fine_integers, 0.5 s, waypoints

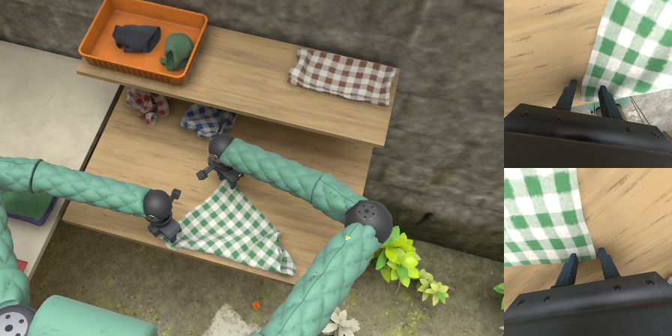R 765 -15 13, -1 -3 -100, 43 90 -3, 39. L 538 109 13, -2 -3 -100, -43 -90 3, 41. Base. Camera -19 -317 1705, 45 12 -89, 28 -96 1
76513,-1517,1295,-6964,-30585,499,3889,53763,10897,1295,30342,-6864,-145,4101,0,0,0

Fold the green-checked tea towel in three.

76241,-2082,1058,-6948,-30574,561,1894,53435,10261,1059,30286,-6860,-168,1939,0,3,3
